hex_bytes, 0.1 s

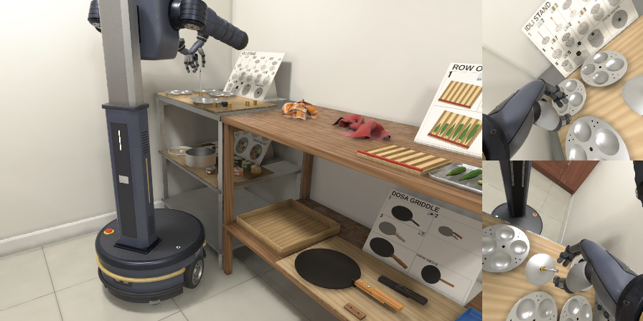R -231 129 1978, 24 97 9, -90 26 -34, 28, tips 15 25 125, 24 68 126, 6 68 125, -10 40 66, -21 39 59. L -299 168 2155, 0 100 0, -86 0 -51, 21, tips 15 -29 124, 24 -65 125, 6 -65 125, -10 -40 66, -21 -39 59. Base. Camera 1168, 1 33 95, 100 -2 0

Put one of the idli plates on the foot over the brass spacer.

800813858800800800B56800800800800800800800800800800800800800800800800800800800800800C75800800800800800800800800800800800800800800800800800800
